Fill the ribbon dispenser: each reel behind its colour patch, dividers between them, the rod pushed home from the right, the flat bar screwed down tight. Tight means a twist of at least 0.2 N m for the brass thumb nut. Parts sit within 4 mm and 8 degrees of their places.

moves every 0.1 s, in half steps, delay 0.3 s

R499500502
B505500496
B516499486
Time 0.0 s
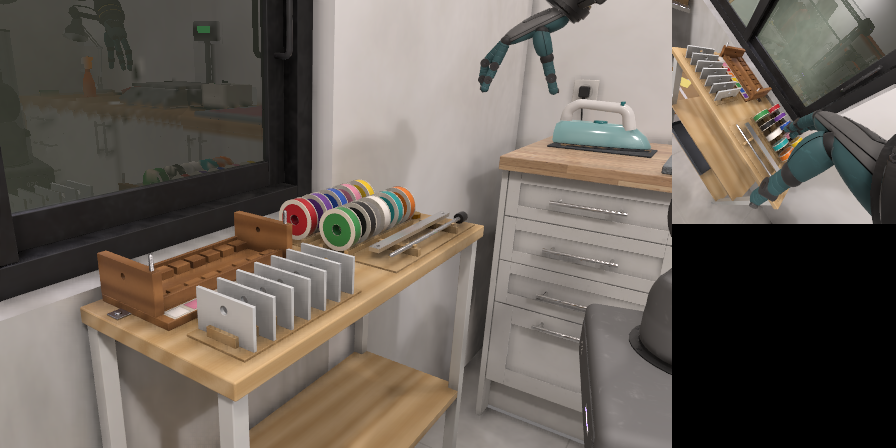C517 R572511462500600500407500537081t513490603i518589604m503590605e611472378

B531498472
B545497460
B554497453
B557496450
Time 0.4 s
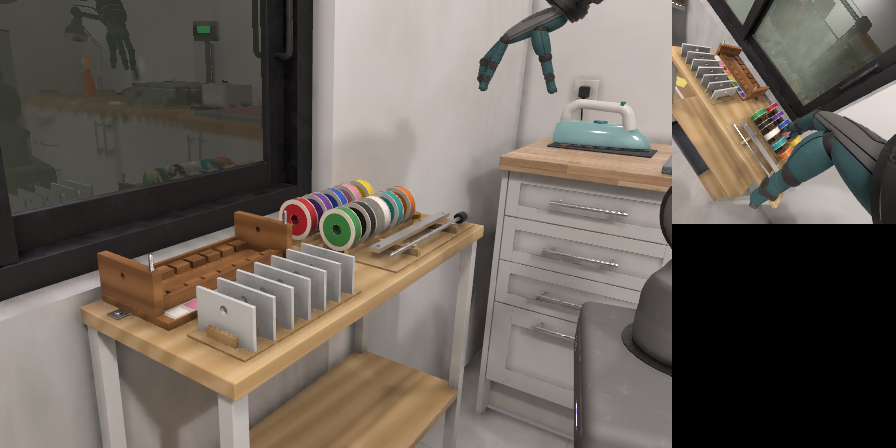C517 R571511464500600500408500540081t513490603i518589604m503590605e609472380

B555496451
B548496457
B536498468
B521499481
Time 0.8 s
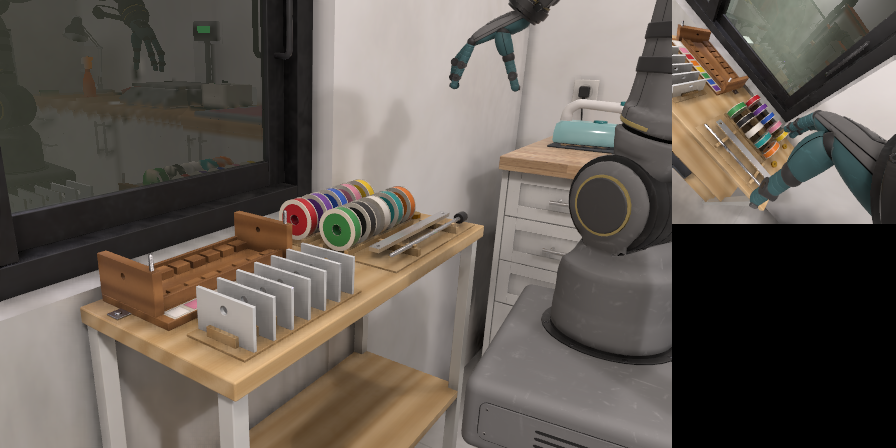C517 R563511481500600500415500552081t513490603i518589604m503590605e591472391

hold
hold
hold
hold
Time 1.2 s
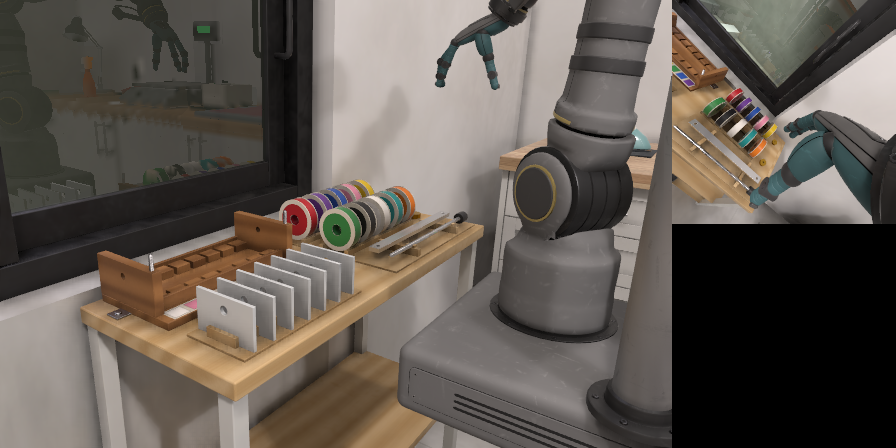C517 R560511491500600500419500559081t513490603i518589604m503590605e578472400

hold
hold
R494502501500498500500
R486506502499494502500
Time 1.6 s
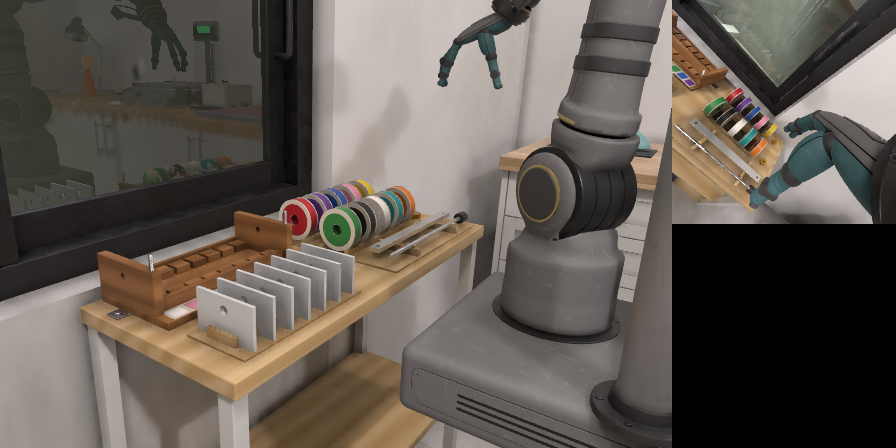C517 R560511491500600500419500559081t513490603i518589604m503590605e578472400

R473510502496490502500
R459516500495484503500
R446522497492480504500e500500523
R431526493491474505500e500500526
R418532491489470507500e496500530
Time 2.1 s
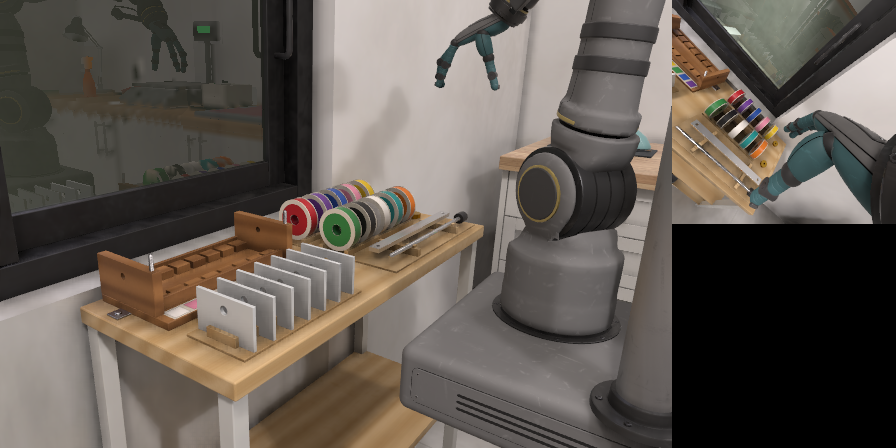C517 R559512491499600500418500557081t513490603i518589604m503590605e578472401

R406536483488466508500e488500534
R394538476487462507500e481500536
R385542467485458506500e473500537
R377542458486454504500
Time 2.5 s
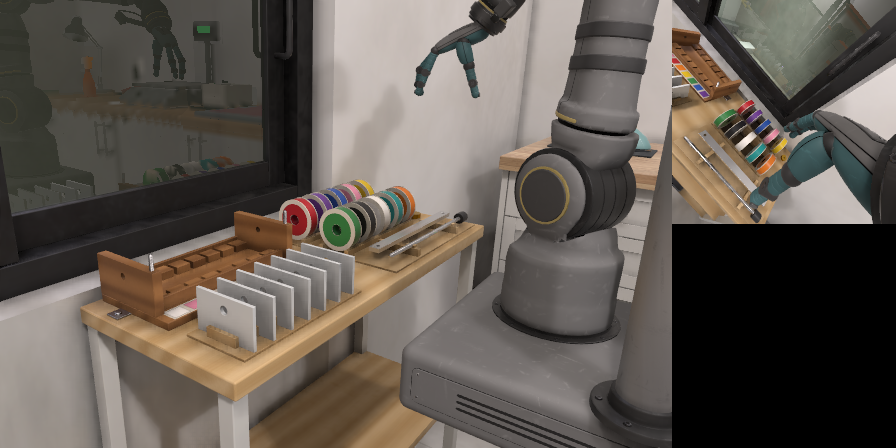C517 R549516490497600495411500546081t513490603i518589604m503590605e578472405

R372544446489452504500
R369542433489450504500
R368542422490448502500e445506515
R369540410492448501500e437506506
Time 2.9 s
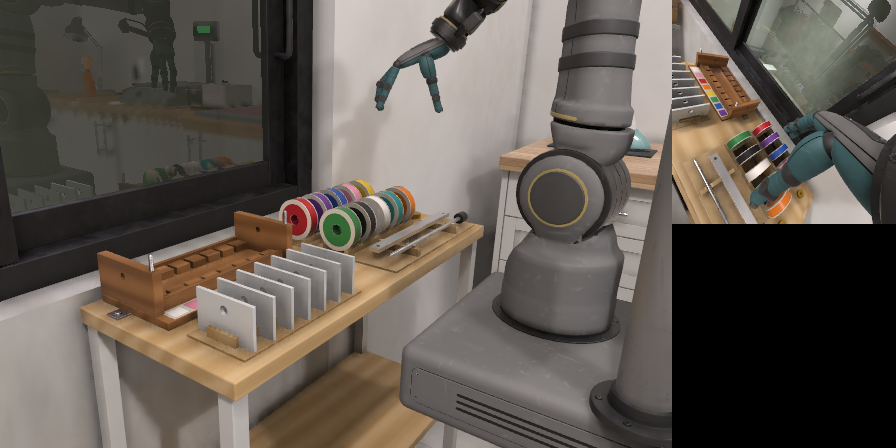C517 R532522485496599487403500526081t513490603i518589604m503590605e574472410

R372536397494446501500e432508492
R376530386499446502500e434508477
R386524377500446503500e438510466
R395518372503446503500e443510457
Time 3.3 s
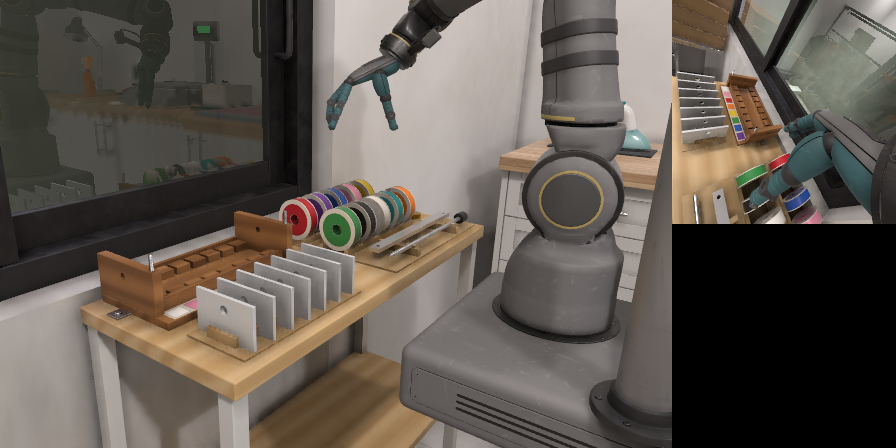C517 R512529473499598480400499499081t513490603i518589604m503590605e566472414

R404512367505446504500e450512447
R414508364508448506500e458512441
R425502363509450508500e469512434
R438496366510452510500e478510431
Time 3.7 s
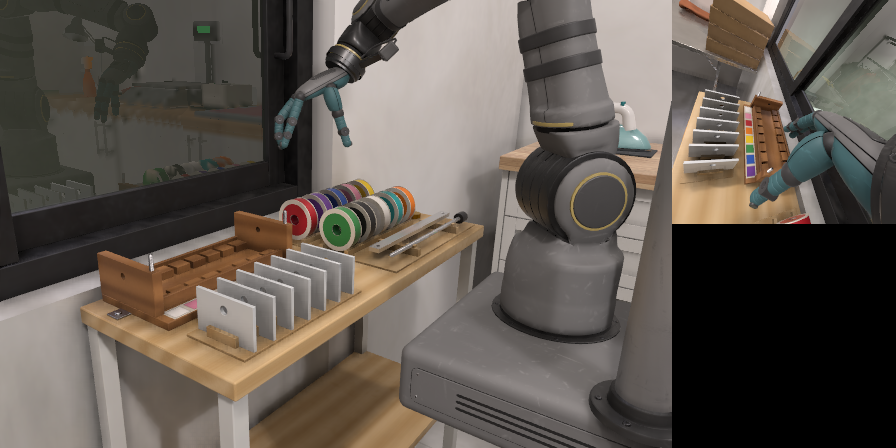C517 R494533455505598481405499470081t513490603i518589604m503590605e556474409

R449492369510454510500e488510432
R459488375508458512500e494510434
R469486383508462512500e502510437
R477484394508466512500e507510444
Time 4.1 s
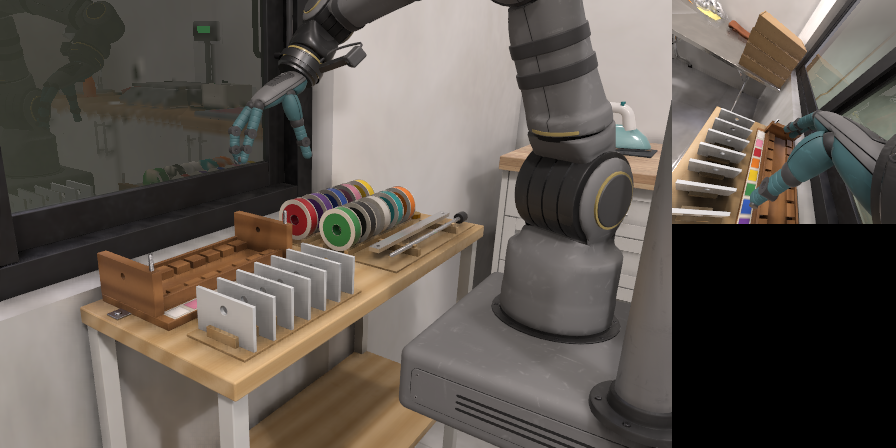C517 R482534434506599487416498445081t513490603i518589604m503590605e550476400

R484484405507468511500e510510452
R488486419505474509500e511508460
R493488435504478508500e512506469
R496490453502484507500e509504476
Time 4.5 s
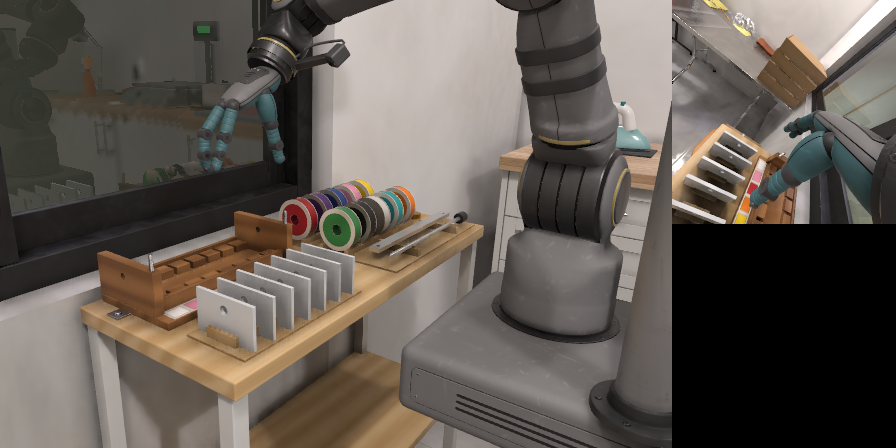C517 R476532415502600493430497428081t513490603i518589604m503590605e550477390

R498492470
R498496486500494503500
R499498494
hold
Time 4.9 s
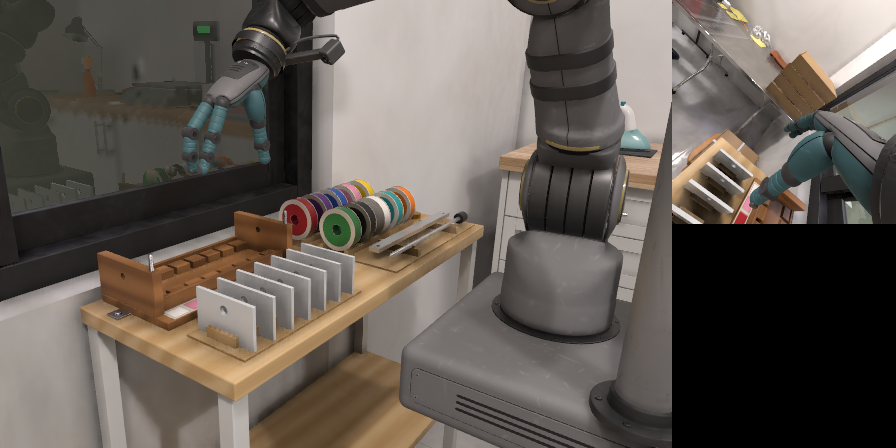C517 R474530404498600496440496420081t513490603i518589604m503590605e552478384

hold
hold
hold
hold
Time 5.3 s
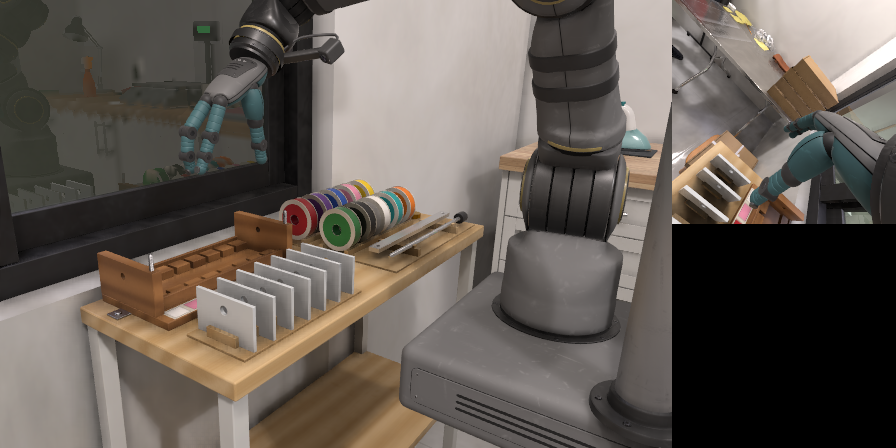C517 R474530402497600496443495418081t513490603i518589604m503590605e552478383

R501498506
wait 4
R495520493t500505501i500495501m500494500
R488540486t500511501i500489501m500489500
R483556479t500511501i500488501m500488500
R483558479t500512500i500489500m500488500
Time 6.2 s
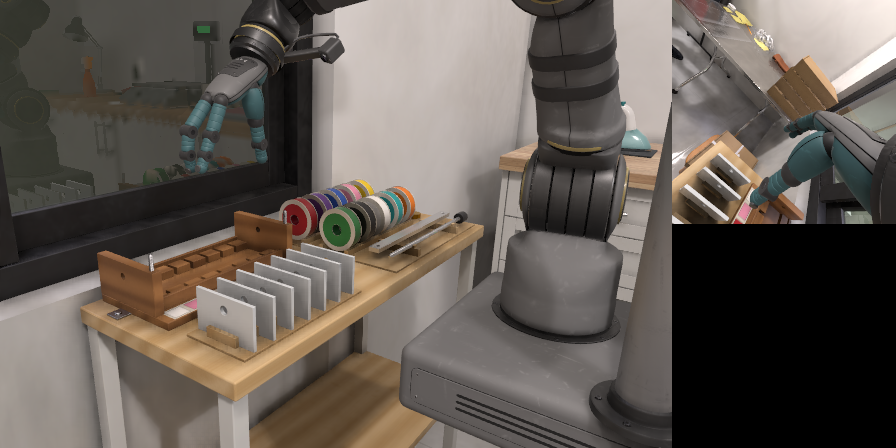C517 R474529402497600496443495418081t513490603i518589604m503590605e552478383

R488542486t500511500i500489500m500488500
Rt500511500i500489500m500488500
Rt500512500i500489500m500488500
Rt500511500i500488500m500488500
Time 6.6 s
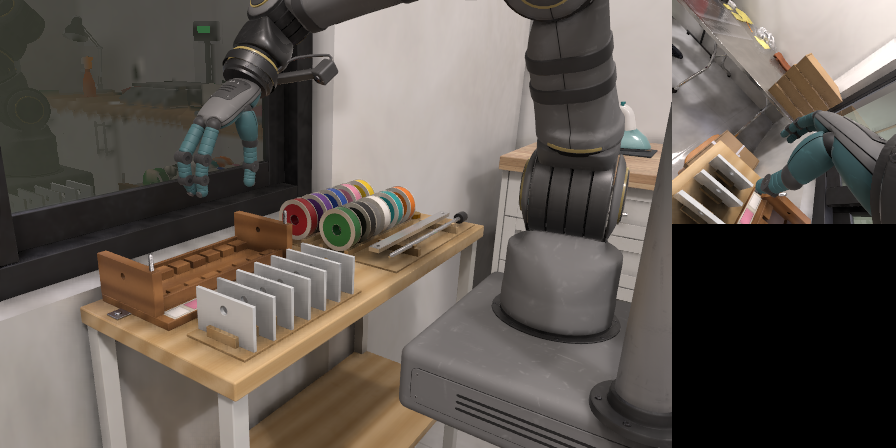C517 R472536399497600496443495418062t513502605i518576606m503576605e551479382

Rt500510500m500489500
Rt500509500i500494500m500495500
Rt500504500i500496500m500497500
R500502503t500501500
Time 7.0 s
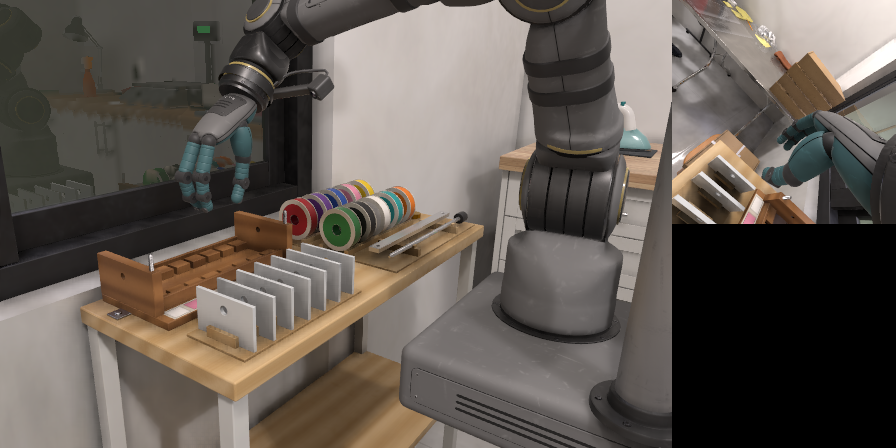C517 R471539398497600496443495418033t513516605i518562606m503561605e550480382

R500510503t501507498i500494498m500496499e498514496
R500526503t500502500i500499500m500499500e499530494
R502544501i500501500e498546496
R502560501e497554497
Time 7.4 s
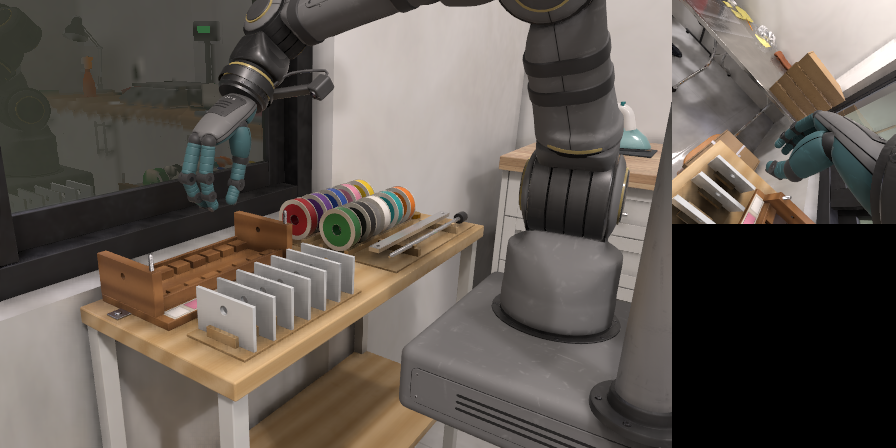C517 R471540398497600496443495418020t513523605i518555606m504555605e550480382

R500566503t500499500e498556499
R500562503e498556499
R500556503e500556500
R500556503e500556500
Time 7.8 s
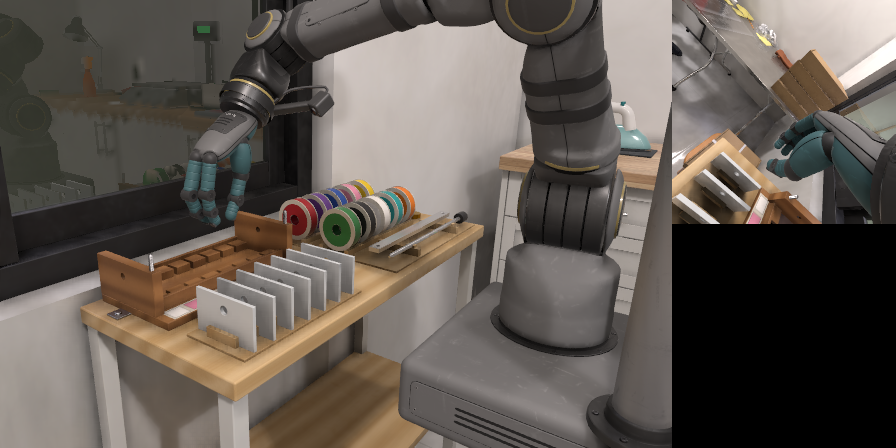C517 R471545398497600496443495418017t513525605i518554605m503554605e549485381

R499554502e500556500
R499554502e500556500
R502548501e503556500
R502534501e504548501
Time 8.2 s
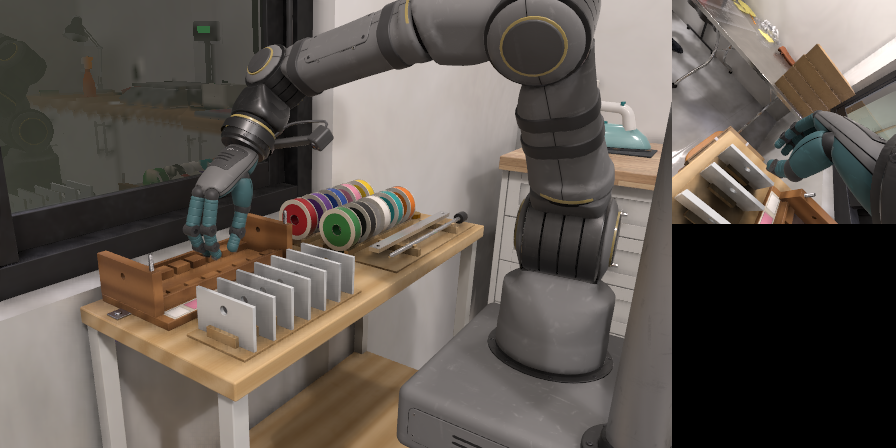C517 R471555398497600496443495418017t513524604i518554605m503554605e549494381

hold
hold
hold
hold
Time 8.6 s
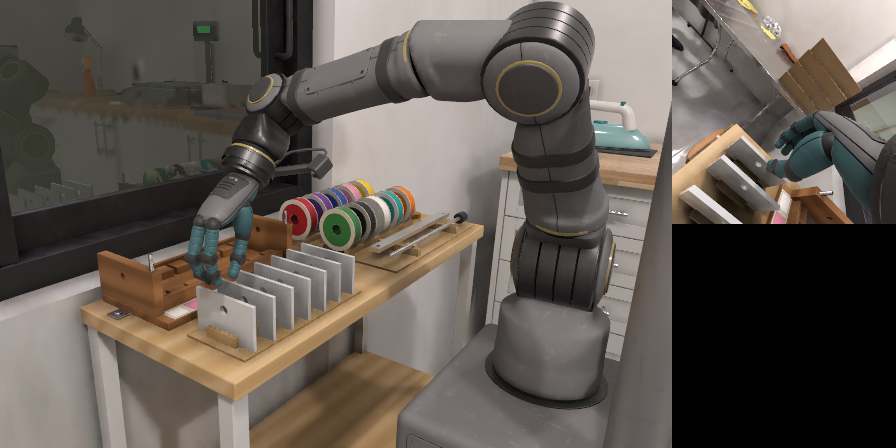C517 R471563398497600496443495418017t513524604i518554605m503554605e549503381

hold
R500516500497502500500
R500530500496504502500
R500540500
R500540503
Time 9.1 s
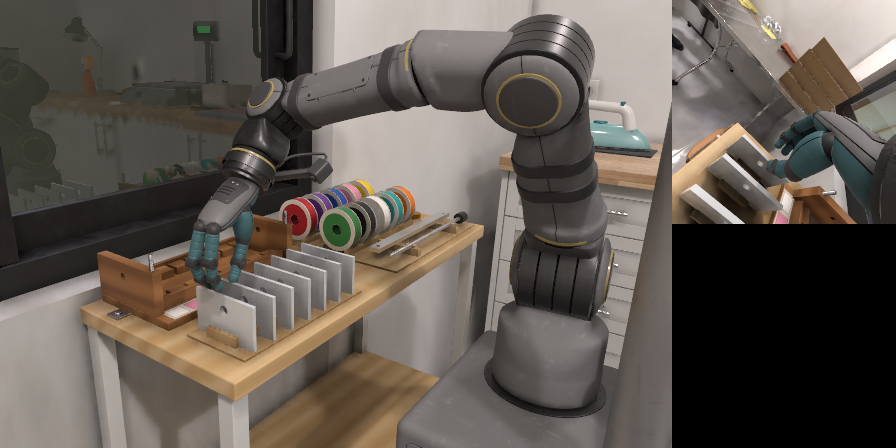C517 R471564398497600496443495418017t513524604i518554605m503554605e550504381

R500530503
hold
hold
hold
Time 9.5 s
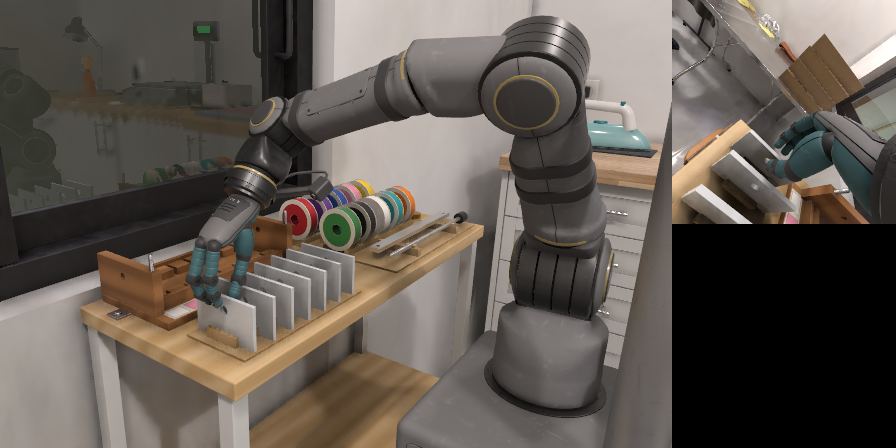C517 R471569398496600495441493419017t513524604i518554605m503554605e549505381

hold
Rt500503500i500497500m500497500
Rt500505500i500495500m500495500
Rt500505500i500495500m500495500
Rt500505500i500495500m500494500
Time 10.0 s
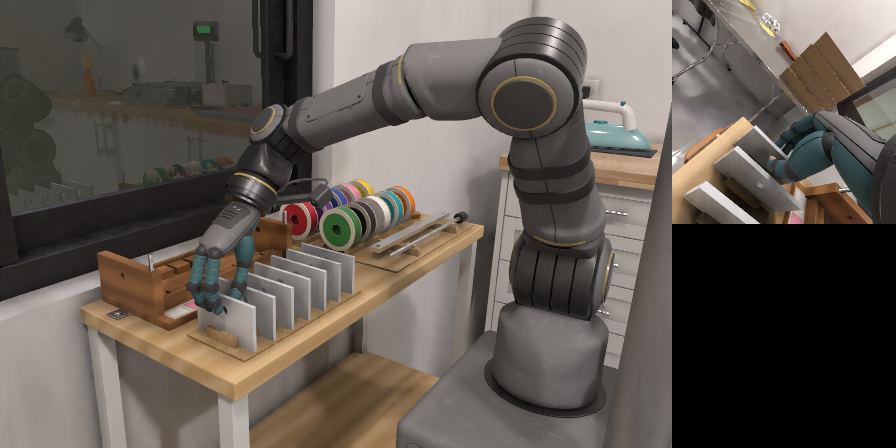C517 R471571398496600495441493419017t513524604i518554605m503554605e548505381

Rt500504500i500495500m500494500
Rt500504500i500495500m500494500
Rt500501500i500494500m500499500
Rt500504499i500498499m500498499
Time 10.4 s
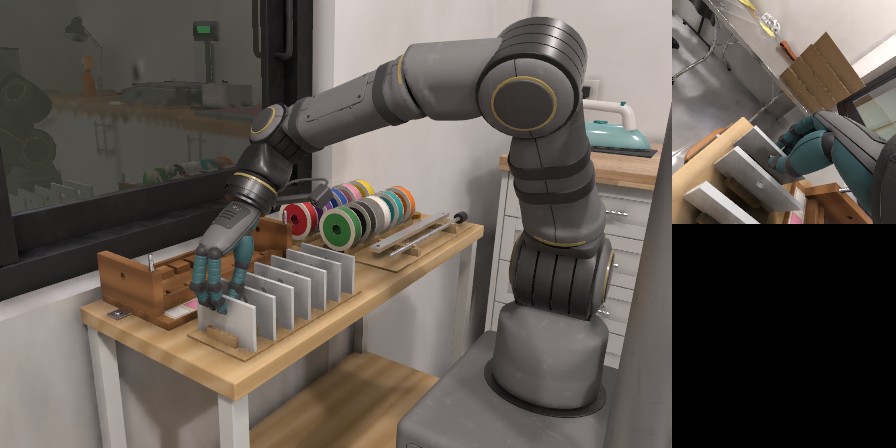C517 R471571398496600495441493419005t513530605i518548606m503547606e548505381

Rt501509496i499496497m500497497
Rt501514494i499494496m500496497
Rt501512495
Rt501511496i500493497
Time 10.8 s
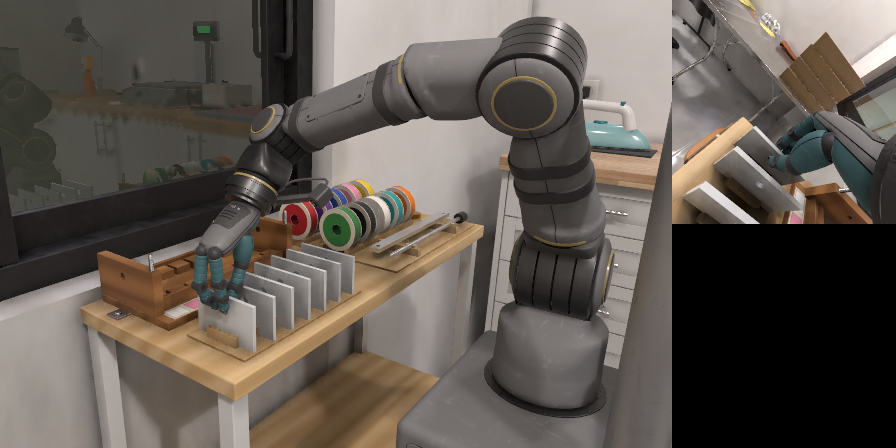C517 R471571398496600495441493419002t513531605i518545606m503545606e548505381

Rm501495498
R500494500
R500488500
R502482501
R500474503
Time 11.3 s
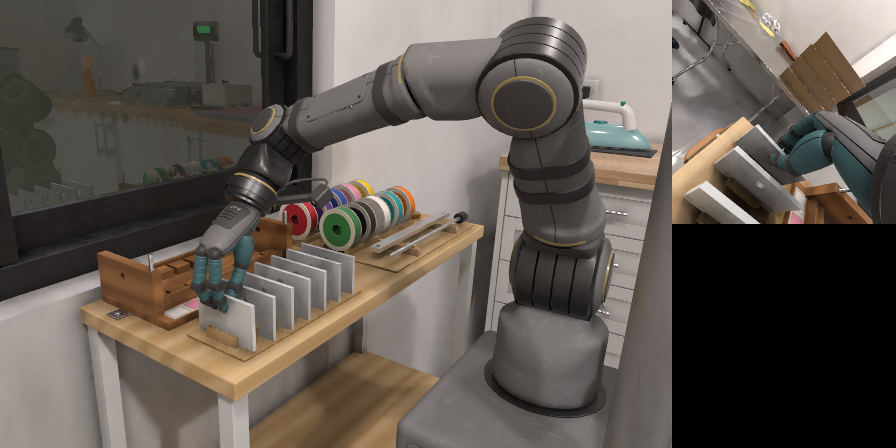C517 R471571398496600495441493419000t513532604i518545605m504545605e548505381

R500464503e508496499
R499454504e508496499
R494440511497504503500e506496505
R482432522493506505500
